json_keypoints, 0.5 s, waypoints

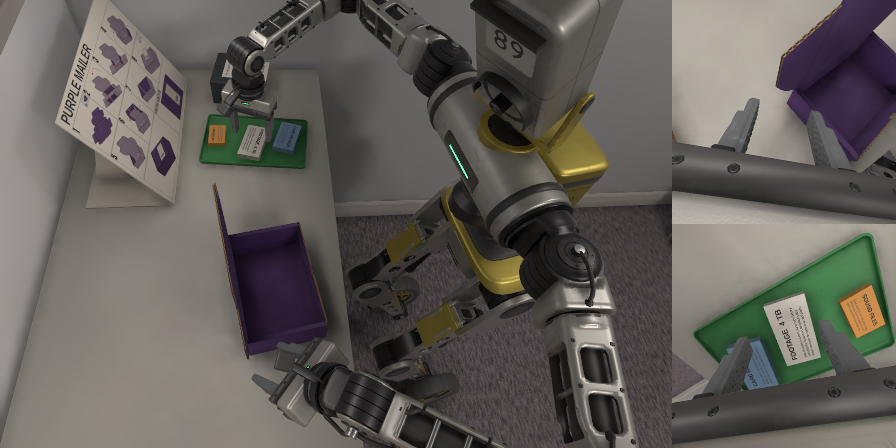R 410 -368 78, 2 1 -100, 85 -52 1, 72. L 476 206 152, 47 -56 -69, -77 -64 0, 52. Base. Camera 495 419 892, -21 -50 -84, -96 27 8
{"right": {"points": [408.0, -369.5, 197.8, 370.7, -343.9, 77.5, 449.5, -391.8, 78.2]}, "left": {"points": [420.0, 272.8, 234.3, 448.3, 183.0, 151.7, 503.5, 229.1, 151.7]}, "base": [0.0, 0.0, 0.000]}

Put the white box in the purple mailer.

{"right": {"points": [408.5, -395.1, 193.2, 367.4, -375.4, 73.0, 450.4, -415.6, 73.4]}, "left": {"points": [419.7, 272.7, 234.2, 448.0, 182.9, 151.5, 503.2, 229.2, 151.5]}, "base": [0.0, 0.1, 0.000]}
